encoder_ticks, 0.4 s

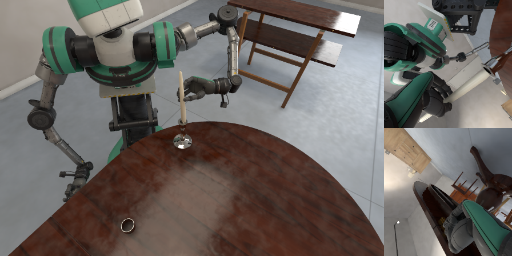R joints 43 35 -105 56 -74 -89 -22, 495 -303 655, 61 -1 79, 79 -5 -61, 0, tips 21 44 80, 17 48 124, 6 43 74, -10 40 66, -22 38 59. L joints 62 114 -70 126 8 76 -28, 345 238 1019, 62 -79 4, 78 62 7, 12, tips 5 -30 124, 21 -57 126, 3 -57 126, -13 -56 123, -28 -53 109. Torso joints 180. Camera 923 140 1538, -63 15 -76, 20 98 3
2533,2446,850,2689,1205,1039,1802,0,21,44,80,17,48,124,6,43,74,-10,40,66,-22,38,59,2752,3346,1254,3477,2141,2911,1733,12,5,-30,124,21,-57,126,3,-57,126,-13,-56,123,-28,-53,109,180

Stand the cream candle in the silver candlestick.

2533,2446,850,2689,1205,1038,1802,0,21,44,80,17,48,124,6,43,75,-10,40,66,-22,39,60,2749,3338,1242,3475,2155,2916,1729,0,10,-54,116,20,-43,121,4,-51,123,-12,-50,121,-27,-54,109,180
